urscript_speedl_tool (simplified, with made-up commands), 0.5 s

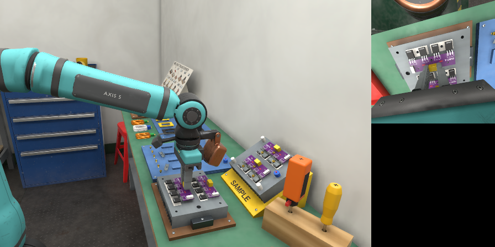R 14 432 641, 0 100 0, -30 0 95, 19. Base. Camera 497, 1 36 93, 100 -3 0

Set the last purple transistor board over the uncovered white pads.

speedl(in_tool([0.001, 0.000, 0.011, 0.00, 0.00, 0.00]), a=5)
rq_move(222)
set_base([0.000, 0.000, 0.000])
